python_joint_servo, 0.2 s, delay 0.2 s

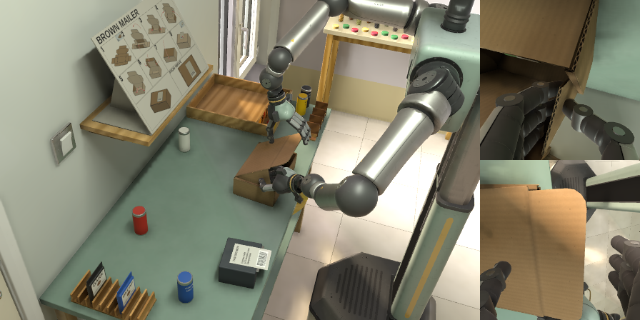R joints 100 -5 -122 74 -62 39 -6, 464 53 1010, -36 2 -93, -93 6 36, 115, tips 0 -67 145, 23 65 147, 0 65 147, -23 66 147. L joints 47 60 -110 111 32 -21 -16, 510 176 910, 76 -45 -47, 37 89 -25, 0, tips 0 11 143, 23 -3 145, 0 -5 145, -23 -7 146. Torso joints 868. Base. Camera 244 1423 2023, 21 -75 -63, -95 -31 4
right.servo_j([1.746, -0.090, -2.137, 1.294, -1.090, 0.684, -0.112])
right.gripper.move(0.115)
right.move_thumb(0.000, -0.067, 0.145)
right.move_index(0.023, 0.065, 0.147)
right.move_middle(0.000, 0.065, 0.147)
right.move_ring(-0.023, 0.066, 0.147)
left.servo_j([0.818, 1.052, -1.918, 1.936, 0.562, -0.363, -0.282])
left.gripper.move(0.000)
left.move_thumb(0.000, 0.011, 0.143)
left.move_index(0.023, -0.003, 0.145)
left.move_middle(0.000, -0.005, 0.145)
left.move_ring(-0.023, -0.007, 0.146)
torso.move(0.868)
base.move(0.000, 0.000, 0.000)

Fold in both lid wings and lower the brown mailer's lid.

right.servo_j([1.746, -0.091, -2.138, 1.293, -1.091, 0.686, -0.112])
right.move_thumb(0.000, -0.067, 0.146)
right.move_ring(-0.023, 0.065, 0.147)
left.servo_j([0.823, 1.053, -1.919, 1.930, 0.546, -0.359, -0.278])
left.move_thumb(0.000, 0.001, 0.139)
left.move_index(0.023, 0.011, 0.136)
left.move_middle(0.000, 0.009, 0.137)
left.move_ring(-0.023, -0.001, 0.144)
